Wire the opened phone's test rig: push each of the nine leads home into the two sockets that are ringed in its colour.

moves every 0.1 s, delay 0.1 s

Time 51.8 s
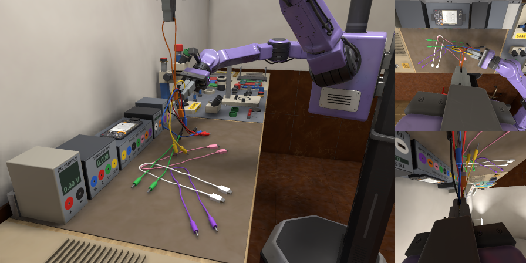C521 R485558482453542422588511453006e586528562 L479499474500600500542500591002e546472431

hold
R500501500 L501499500500501500500
R500502500 L501499499500503500500
R500505500 L500498498500510500500
R501508501 L499498496500518500500
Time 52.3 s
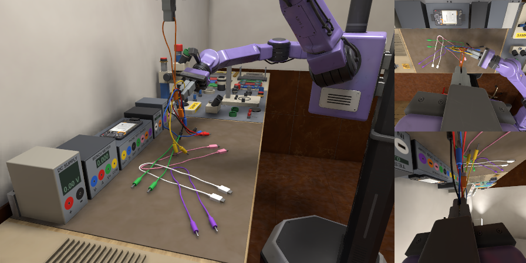C521 R485559482453542422588511453006e586528562 L479499474500600500545500589002e546472431

R501512501 L499497494500526500500
R501515502 L498496493500532500500
R501516502 L498495492500536500500
R501517502 L498495492500537500500
R501517502 L498496491500538500500e491510492
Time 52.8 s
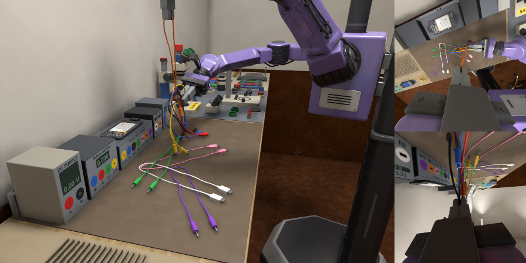C521 R485565482453542422588511453006e586532562 L478498471500600500581500559002e543475428

R500517502 L499496492500537500500e491510493
R500516502 L499496492500534500500
R500513501 L499496493500529500500
R501509501 L499497495499521500500
R501506501 L500497498499513500500
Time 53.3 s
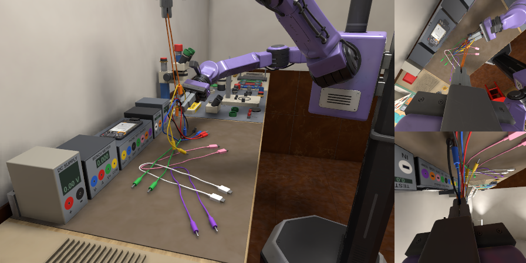C521 R485570483453542422588511453006e586535562 L478497468500600501597499524002e541478426

hold
L500499500500503500500
hold
hold
hold
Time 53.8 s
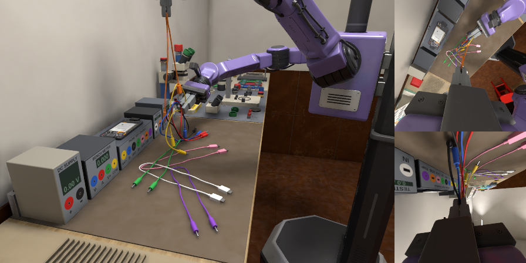C521 R485571483453542422588511453006e586536562 L477496468500600500598500517002e540478426

hold
hold
hold
hold
hold
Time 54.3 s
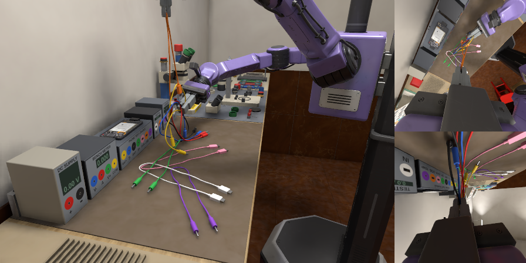C521 R485571483453542422588511453006e586536562 L477496468500600500598500518002e540478426

hold
hold
hold
hold
hold
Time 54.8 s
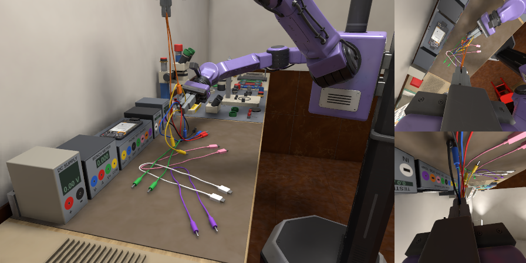C521 R485571483453542422588511453006e586536562 L477496468500600500598500518002e540478426

hold
L502500500500496500500
L505501499500489500500
L512503498500474500500
L519504497500458500500e517491482
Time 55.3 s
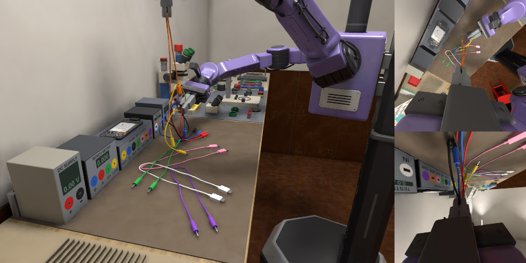C521 R485571483453542422588511453006e586536562 L479497468500600500596500527002e542478425

L525506496500443500500e524488479
L529508495500434500500e529485479
L529508495500432500500e528488480
L527508495500437500500e517499478
L521506496500452499500e506507480
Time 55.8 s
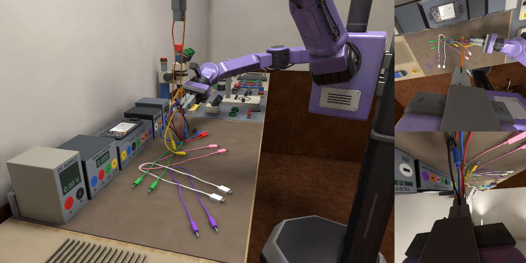C521 R485571483453542422588511453006e586536562 L489500466499600500545500590002e551473417

L513504497500468499500e499510485
L506502498500483499500e498506492
R500500500 L503500500500492500500
L502500501
hold
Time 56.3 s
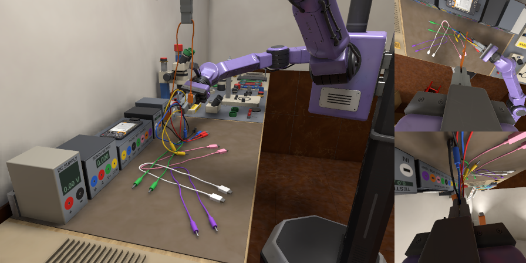C521 R485571483453542422588511453006e586536562 L492501465500600500517500599002e551476413

hold
hold
hold
hold
hold
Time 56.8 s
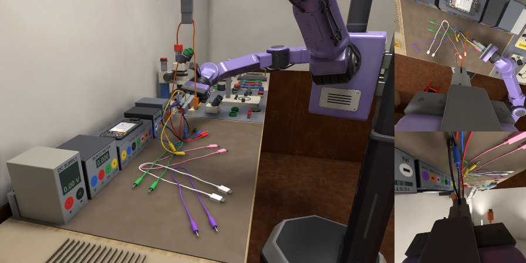C521 R485571483453542422588511453006e586536562 L492501465500600500517500599002e551476413

hold
hold
hold
hold
hold
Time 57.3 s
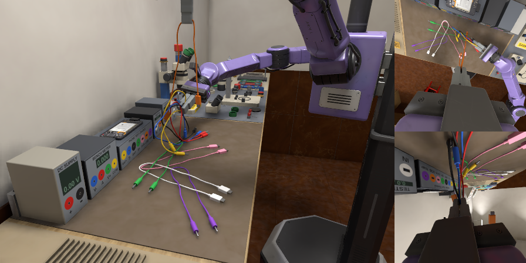C521 R485571483453542422588511453006e586536562 L492501465500600500517500599002e551476413

hold
hold
hold
hold
hold
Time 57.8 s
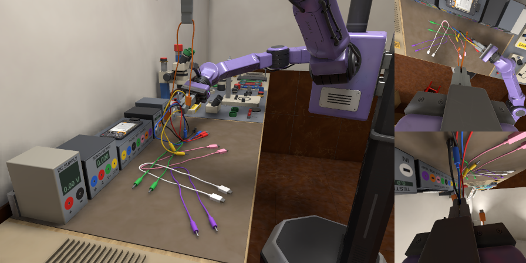C521 R485571483453542422588511453006e586536562 L492501465500600500517500599002e551476413

hold
hold
hold
hold
hold
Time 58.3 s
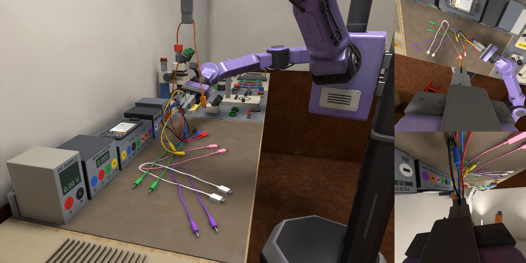C521 R485571483453542422588511453006e586536562 L492501465500600500517500599002e551476413

hold
hold
hold
hold
hold
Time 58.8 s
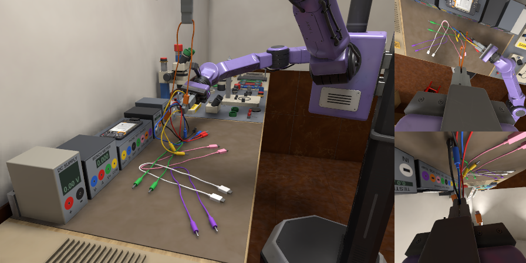C521 R485571483453542422588511453006e586536562 L492501465500600500517500599002e551476413

hold
hold
hold
hold
hold
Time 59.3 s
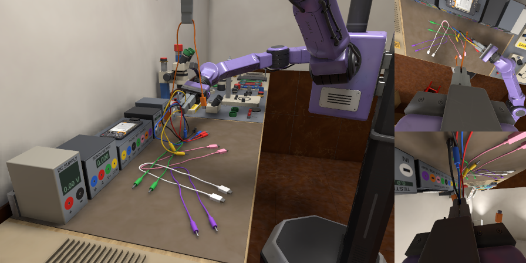C521 R485571483453542422588511453006e586536562 L492501465500600500517500599002e551476413

hold
hold
hold
hold
hold
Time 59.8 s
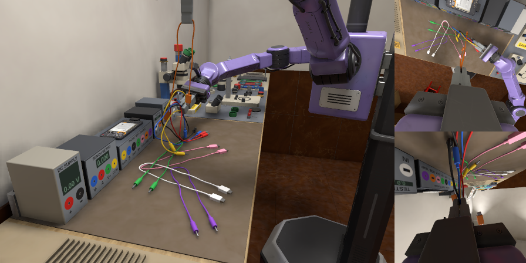C521 R485571483453542422588511453006e586536562 L492501465500600500517500599002e551476413

hold
hold
hold
hold
hold
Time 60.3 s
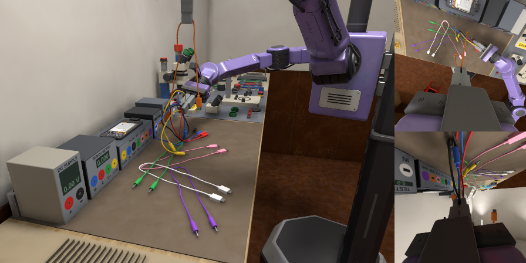C521 R485571483453542422588511453006e586536562 L492501465500600500517500599002e551476413

hold
hold
hold
hold
hold
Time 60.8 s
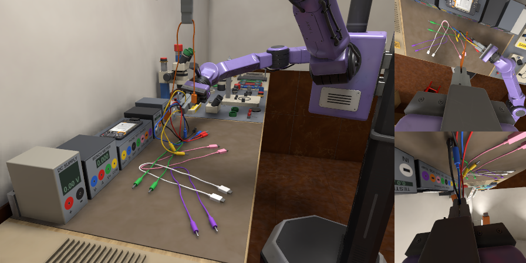C521 R485571483453542422588511453006e586536562 L492501465500600500517500599002e551476413

hold
hold
hold
hold
hold
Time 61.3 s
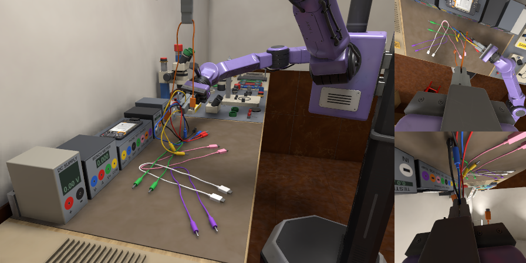C521 R485571483453542422588511453006e586536562 L492501465500600500517500599002e551476413

hold
hold
hold
hold
hold
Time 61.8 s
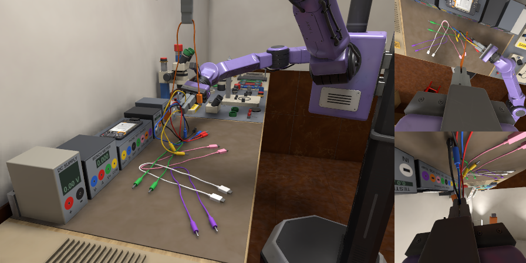C521 R485571483453542422588511453006e586536562 L492501465500600500517500599002e551476413

hold
hold
hold
hold
hold
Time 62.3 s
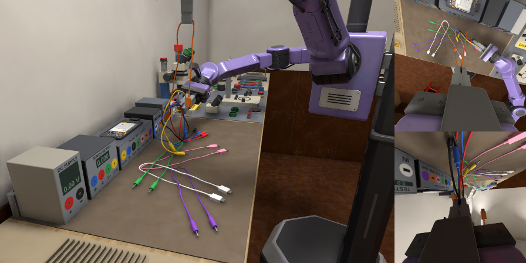C521 R485571483453542422588511453006e586536562 L492501465500600500517500599002e551476413

hold
hold
hold
hold
hold
